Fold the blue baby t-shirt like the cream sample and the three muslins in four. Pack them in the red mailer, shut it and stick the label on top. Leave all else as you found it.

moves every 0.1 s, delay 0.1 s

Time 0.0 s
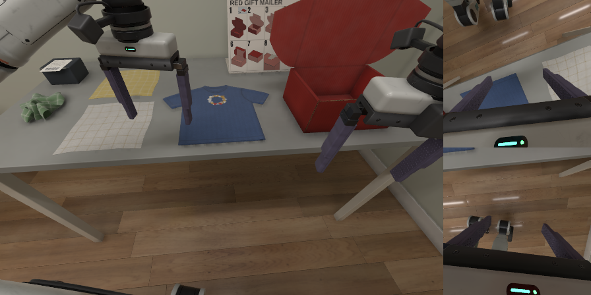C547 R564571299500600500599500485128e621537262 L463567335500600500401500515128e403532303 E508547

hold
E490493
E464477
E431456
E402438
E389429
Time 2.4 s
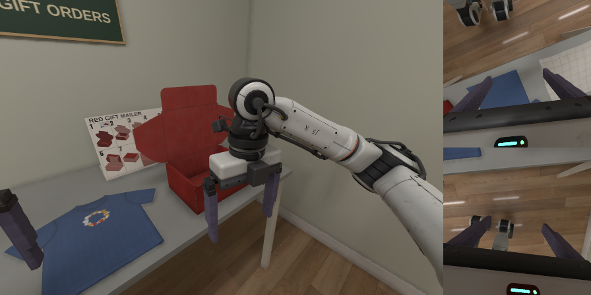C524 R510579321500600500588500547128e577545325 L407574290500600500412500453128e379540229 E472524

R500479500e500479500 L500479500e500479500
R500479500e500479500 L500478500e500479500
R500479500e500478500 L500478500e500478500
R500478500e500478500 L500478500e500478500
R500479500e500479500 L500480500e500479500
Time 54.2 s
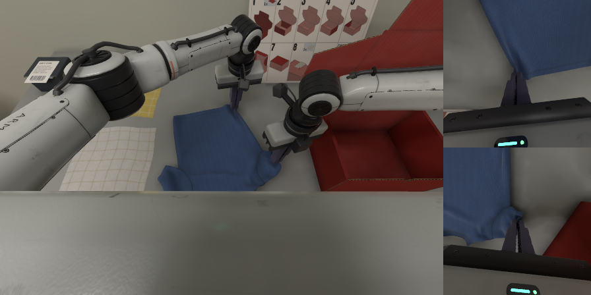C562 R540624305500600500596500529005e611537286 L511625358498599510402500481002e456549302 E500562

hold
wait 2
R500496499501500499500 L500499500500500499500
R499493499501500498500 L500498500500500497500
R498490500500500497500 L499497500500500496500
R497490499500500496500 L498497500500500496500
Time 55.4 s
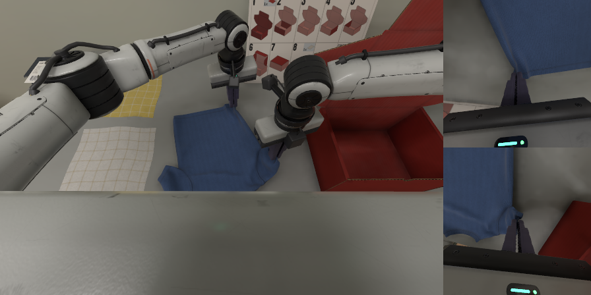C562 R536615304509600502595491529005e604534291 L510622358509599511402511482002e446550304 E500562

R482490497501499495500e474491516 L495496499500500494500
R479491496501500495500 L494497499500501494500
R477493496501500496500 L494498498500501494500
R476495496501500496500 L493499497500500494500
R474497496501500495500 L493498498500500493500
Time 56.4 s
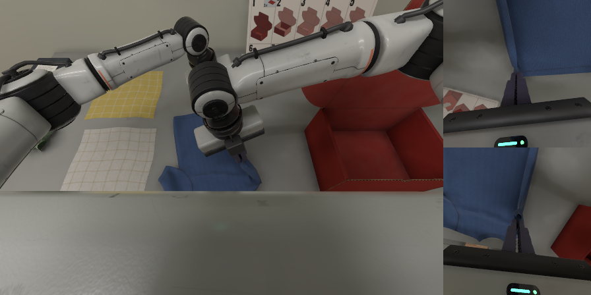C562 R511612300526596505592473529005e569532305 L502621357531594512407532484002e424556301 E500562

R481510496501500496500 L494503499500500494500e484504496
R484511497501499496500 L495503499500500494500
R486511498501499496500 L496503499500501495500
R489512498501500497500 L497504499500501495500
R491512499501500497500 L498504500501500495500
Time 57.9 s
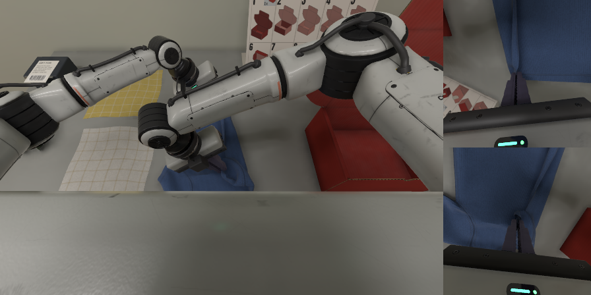C562 R499623298539592508587460528005e543539304 L499624356548587512414549484002e412562295 E500562

R496500499498501510500 L497500500498500512500
R494500499498501510527 L495500499498499512526
R493500498498501510500 L493500499498499512500
R492501498498501510500 L493501498497500512500
R491501498498501509500 L493501498498500511500
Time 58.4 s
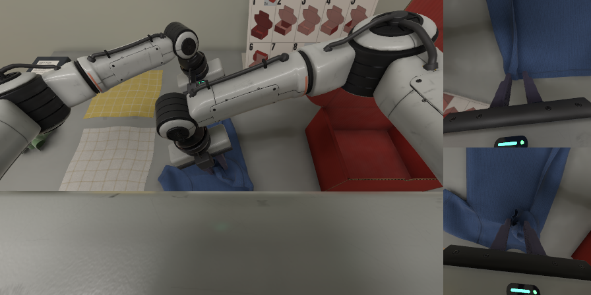C562 R496623297520598504594480528032e555540305 L496624355525596508405526482028e422555301 E500562

R490501498499501507500e506501500 L491501498498500509500
R488501498499501507500e504500500 L489501498498499508500
R487501498499502507504 L488501497498499507505
R488501497499502507500 L488501497499500507500
R488500497499501506500 L488500498499500507500
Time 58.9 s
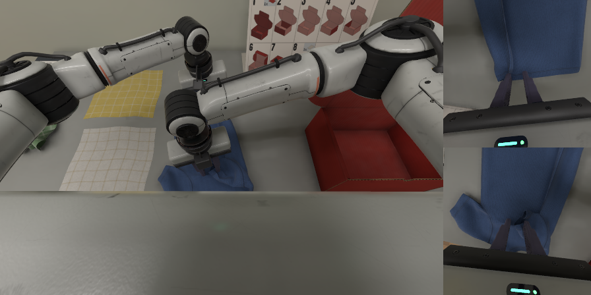C562 R489624296507600502597493525032e558541305 L490625354510599506403511481033e425553302 E500562

R489497497499502504500 L489497498499500506497
R491495498499502503500 L490494498499500504500
R492491498500502502500 L490491497499500503500
R492488497500502502500 L490488497499500503507
R492486497500502502500 L490486497499500503500
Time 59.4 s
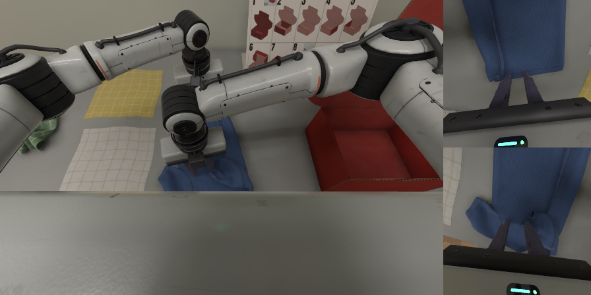C562 R484620295501600501598499522036e557541305 L484621353502600504402503481030e424550303 E500562

R492486498499502501500 L490486497499500503500
R491486498 L489487496
R491487497500501500500 L488487496500500501500
R491487496 L488487497e488491499
R491487496 L487488496e486490498
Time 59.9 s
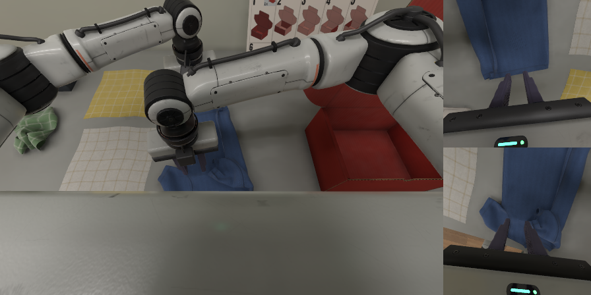C562 R480614293500600500598500520036e554538305 L479614351499600504402500481030e421547303 E500562

R490487497 L486488496
R489487496 L486487496
R489486496 L486487496
R490487496 L486488496
R494492498 L491492497
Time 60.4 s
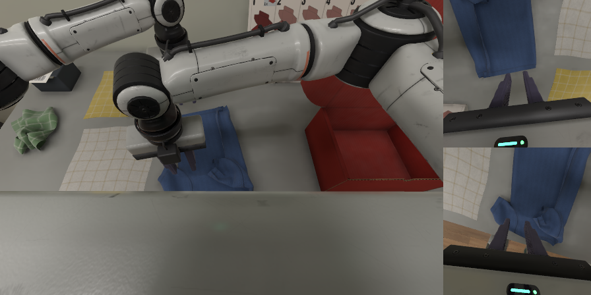C562 R474606291500600500598500520036e549535305 L471608349499600504402500481030e413543301 E500562

L497497499
hold
hold
B500500501
B499500511
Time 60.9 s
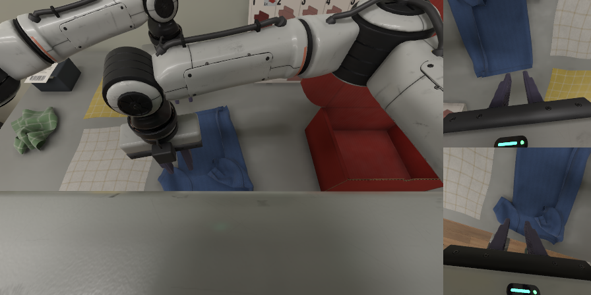C562 R474605291500600500598500520036e547534305 L470606348499600504402500481030e411542300 E500562

B500500527
R499500499 B500500538
L498500500 B500500535
B500500520
L502500500
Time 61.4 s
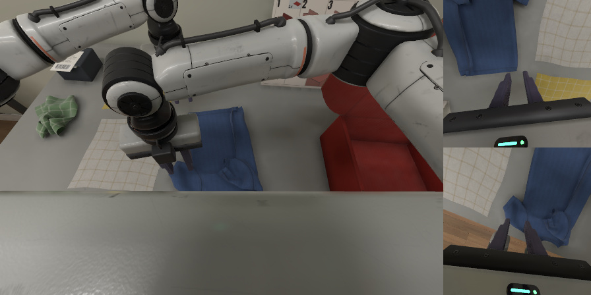C562 R474605291500600500598500520036e548534304 L470606348499600504402500481030e411542301 E500562

hold
hold
hold
R497506502500501500500 L502505500500501500500
R494511504500502500503 L504511501500502500500
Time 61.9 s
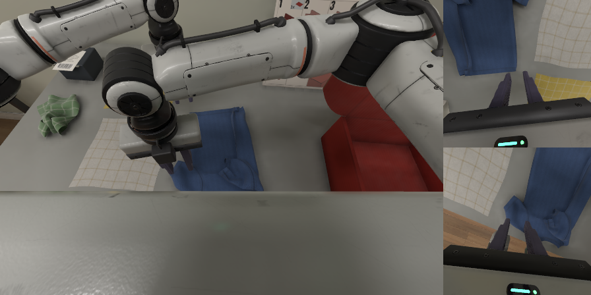C562 R473605291500600500598500519036e547534305 L470606348499600504402500481030e411542301 E500562

R492513505500503500500 L505514501501503500500
R492513505500503500500 L505513501501503500500
R492514504500503500500 L505513501500503500500
R492514504500502500495 L505513501500502500500
R493513505501502500500 L505513501501502500500
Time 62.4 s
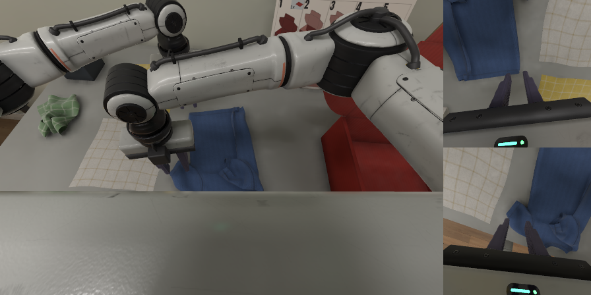C562 R469613293501600500599499514039e543538304 L473614349499600504401500486030e413545301 E500562

R492513505501503501500 L505512501501503500500
R492513505500503501500 L505512501501503500500
R493512505500502500500 L504512501501502500500
R496507502500501500500 L502508500
R498502500 L501502500500501500500
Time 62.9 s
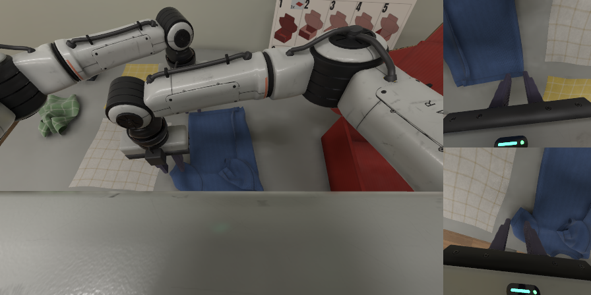C562 R465619296501600500599499510034e540542303 L475620349499600505400500490030e415549301 E500562

R500500500
hold
R500501500 L500501500
R501507500 L499506500
R502513499 L499512500
R502514499 L499513501
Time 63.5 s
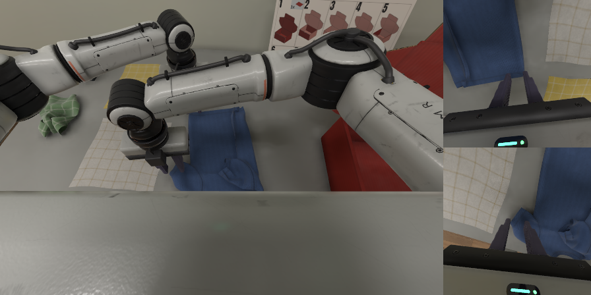C562 R465621296500600500600500510034e539543302 L475621349499600505400500491030e416550301 E500562

R501512499 L499511501
R501510499 L499509500
R500508499 L499508500
R500506500 L500505500
R500505500 L500504500
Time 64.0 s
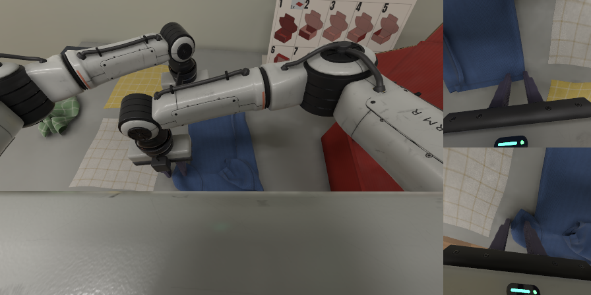C562 R466627295500600500600500510034e540547302 L475627350499600505400500491030e416553300 E500562

hold
R501502500500500500494 L500502500500500500495
L501502500
R502502500500501500490 L502501500500500500490
R502502500
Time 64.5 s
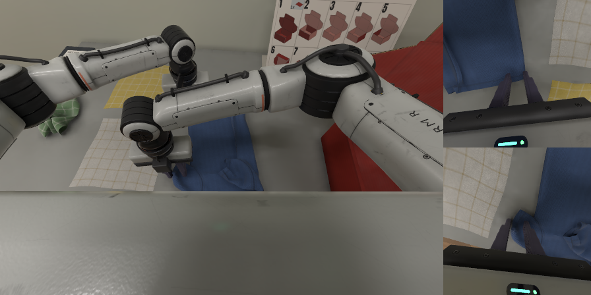C562 R466628295500600500600500510028e540547302 L475628350499600505400500491029e416553300 E500562

R503502501500500500496 L501502500500500500497
L502502500
R503502500500500500496 L502502500500500500497
R503502500 L503502500
R503502500500500500496e502497501 L503502500499500500496
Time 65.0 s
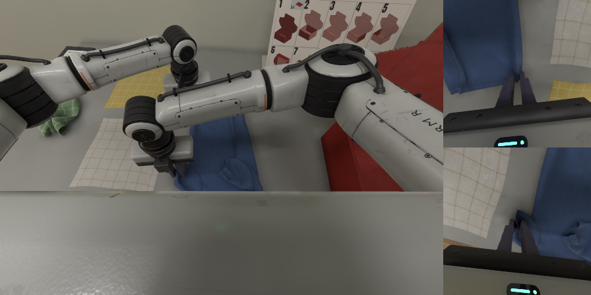C562 R467628295500600500600500509016e541547302 L476628350499600506400500491014e417553300 E500562

R503502501
R503502501500500500497 L502502500500500500497
R503502501 L502502500
R503502500500500500497 L502502500500500500497
R503502500 L502502500
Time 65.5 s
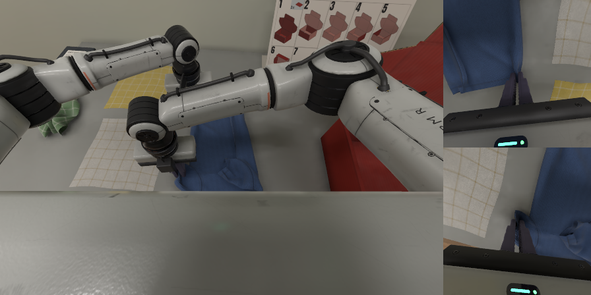C562 R468628295500600500600500509004e542546303 L477628350499600506400500491004e418553301 E500562

R503502500 L502502500
L502502500
R503502501 L502502500
L502502500
hold
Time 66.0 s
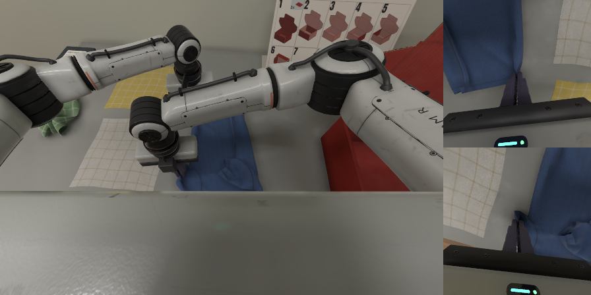C562 R469628295500600500600500509004e543546303 L478628350499600505400500491004e419553301 E500562

hold
hold
R501497500500500501500 L501500500
R502492500499500502500 L501498500500500501500
R502488500499500504500 L501496500500500503500
R503487500500500504500 L501495500500500503500
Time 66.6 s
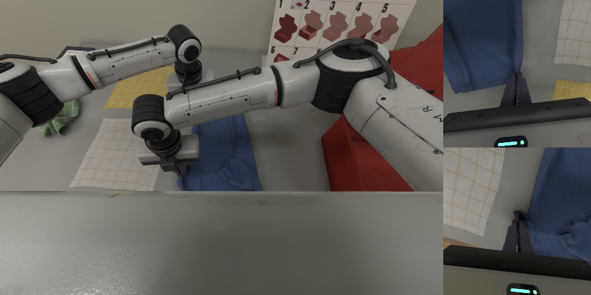C562 R470627295498600500600502509004e545546303 L478628350499600505400499491004e419553301 E500562

R505486501500500504500 L502495501500499503500
R507485501499500505500 L502495501501499503500
R511485501499500505500 L504495501501500504500
R513485501499500505500 L505494500500500504500e512492505
R515486502499500506500 L505494500500500504500
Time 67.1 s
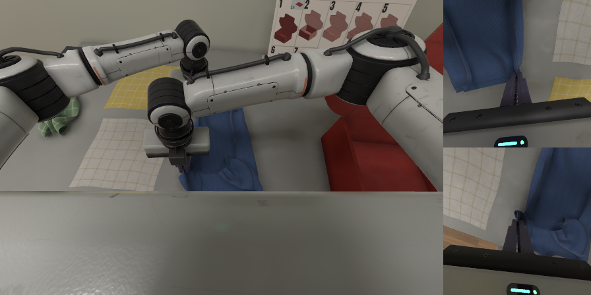C562 R474618296488599499599512509004e558543305 L480625350491599506401492490004e425550303 E500562

R518486502499500506500 L506494501500500504500
R521487502499500506500e535493498 L507495501500499505500
R522489502499500506500 L508495501501499505500
R524491502499500506500 L508496501501500504500
R525493502499500506500 L508497501501500504500
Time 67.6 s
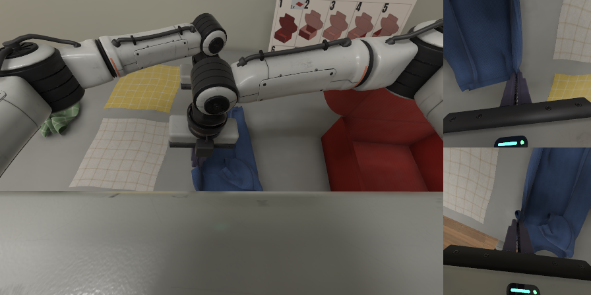C562 R485611297477597498597523509004e578541303 L483622350483598507402484489003e433547305 E500562

R526496502499500506500 L509498501500500505500
R525499502499500506500 L510498501500500505500
R524502503499500506500 L509499501501499505500
R523504503499500506500 L508501501501499504500
R521506502499500506500 L507502501501500504500
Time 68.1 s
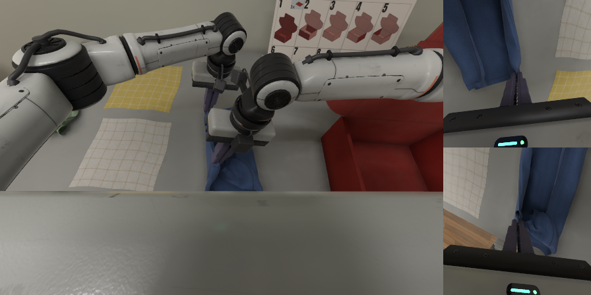C562 R497609298466594497594534509004e595543296 L487621351475597507404476488003e442547305 E500562

R519508502499500506500 L506502501500500504500
R516510501499499506500 L505502500500500504500
R514511501500500505500 L505503500501500504500
R511512501500500505500 L504503501501500504500
R509513501499500505500 L503503501500500504500
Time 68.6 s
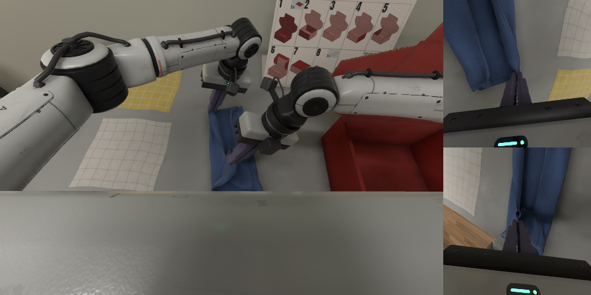C562 R507614299456590496589544508004e610547285 L491622351468595508406469488003e451547304 E500562

R507513501499500504500 L502504500500500503500
R504512501500500504500 L501504500501500503500
R502510500500500504500 L500504500501499503500
R501509500500500503500 L501503500
R501506500 L500502500500500501500
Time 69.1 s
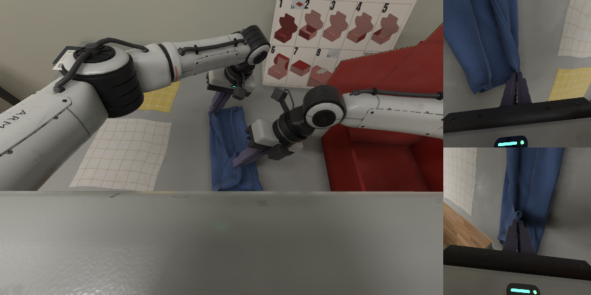C562 R510621299448585495585552508004e615551278 L492624351462592508408463486003e458548302 E500562

hold
hold
hold
R502500500500500495507e495494508 L502500500500500496514
R503500500501500490518 L503500500500501492515
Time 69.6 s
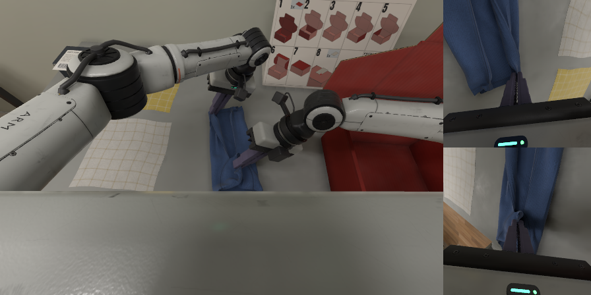C562 R510622299448585495585552508004e615551278 L492624351462592508408464487003e458548302 E500562

R504500501501500488500 L503500501500501491500
R506500501501500488528 L505501501500501491516
R508500501501500488500 L506501501500501491500
R508500500501500488500 L506500501500501491500
R508501501501500489500 L507500501500501492500
